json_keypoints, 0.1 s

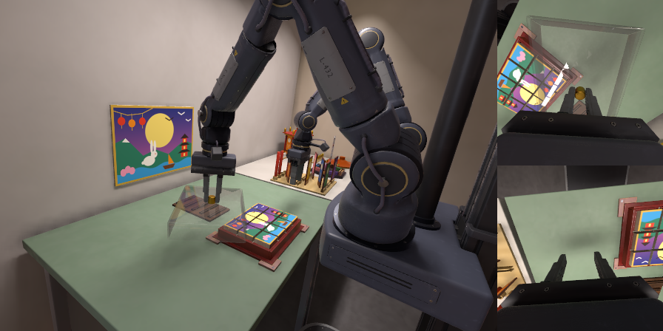R 361 -130 117, 0 0 -100, -7 100 0, 53. L 437 253 132, 0 0 -100, 77 64 0, 19. Base. Camera 27 704 404, 53 -80 -27, -81 -58 10
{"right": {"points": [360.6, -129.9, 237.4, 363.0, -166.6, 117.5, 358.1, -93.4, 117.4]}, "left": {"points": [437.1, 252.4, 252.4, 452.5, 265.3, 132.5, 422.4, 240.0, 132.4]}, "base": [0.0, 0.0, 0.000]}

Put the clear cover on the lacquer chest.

{"right": {"points": [360.4, -130.1, 237.4, 363.0, -166.9, 117.4, 358.1, -93.2, 117.4]}, "left": {"points": [408.3, 208.7, 252.7, 422.0, 216.0, 132.8, 395.2, 201.5, 132.7]}}
